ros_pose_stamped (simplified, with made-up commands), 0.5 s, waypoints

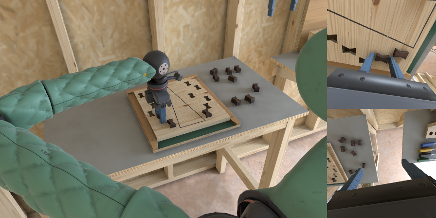R 744 -543 278, 0 0 -100, 0 -100 0, 110. L 646 76 44, 0 0 -100, -99 11 0, 43. Camera -42 360 641, 73 -32 -61, -44 -90 -6
right_pose: {position: {x: 0.7438, y: -0.5427, z: 0.2784}, orientation: {x: -1.000, y: 0.000, z: 0.001, w: 0.001}}
right_gripper: {position: 0.1100}
left_pose: {position: {x: 0.6462, y: 0.0762, z: 0.0442}, orientation: {x: 0.667, y: -0.745, z: -0.001, w: 0.001}}
left_gripper: {position: 0.0427}

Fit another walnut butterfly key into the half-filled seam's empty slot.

right_pose: {position: {x: 0.7431, y: -0.5428, z: 0.2789}, orientation: {x: -1.000, y: -0.001, z: 0.001, w: 0.000}}
left_pose: {position: {x: 0.6417, y: 0.0384, z: 0.0676}, orientation: {x: 0.667, y: -0.745, z: 0.000, w: -0.001}}
